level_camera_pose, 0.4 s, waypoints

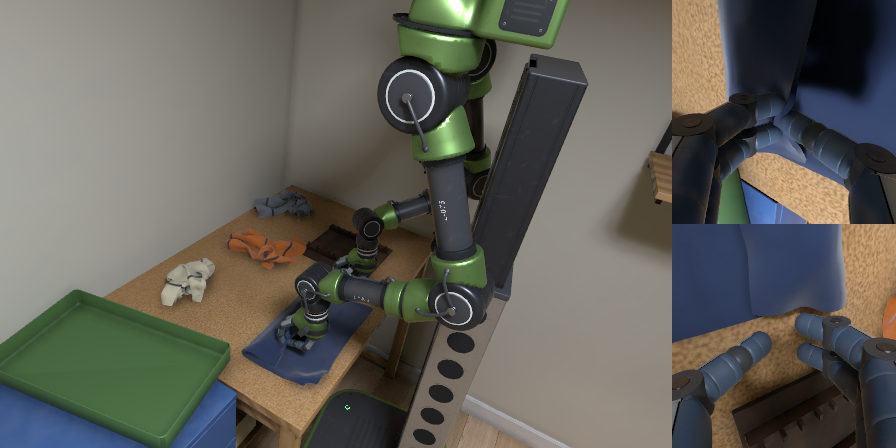R 129 885 1107, -43 87 25, -75 -50 43, 16, tips 0 -17 145, 12 16 147, -12 16 147. L -14 888 837, -46 85 27, 74 53 -42, 0, tips 0 5 141, 12 -7 144, -12 -7 144. Base. Camera 939, 7 52 85, 99 -13 0
R532721527457587525425450543016t500500500i500500500m500500500 L497722459454585527574553458000t500500500i500500500m500500500 B500500500

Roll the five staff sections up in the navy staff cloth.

R532721527457587525425450543047t500483500i500517500m500517500 L497722459454585527574553458004t500510502i500491501m500491501
